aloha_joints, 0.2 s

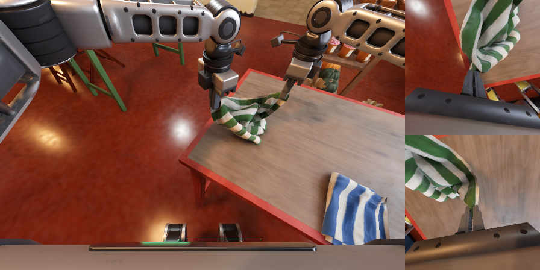R joints 86 48 -84 87 87 -93 -20, 503 -264 940, 1 0 -100, 85 -52 1, 5. L joints 97 5 -100 78 99 -83 13, 456 -35 940, 0 0 -100, -86 -52 0, 2. Torso joints 392. Base. Head 0 54. Camera 113 0 1255, 58 0 -81, 0 -100 0
[1.701, 0.094, -1.738, 1.365, 1.728, -1.444, 0.223, 0.02, 1.501, 0.832, -1.458, 1.514, 1.514, -1.622, -0.343, 0.04, 0.392, 0.000, 0.000, 0.000, 0.000, 0.948]

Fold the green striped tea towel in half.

[1.730, 0.104, -1.705, 1.369, 1.750, -1.495, 0.088, 0.00, 1.530, 0.908, -1.432, 1.612, 1.546, -1.674, -0.321, 0.06, 0.392, 0.000, 0.000, 0.000, 0.001, 0.946]
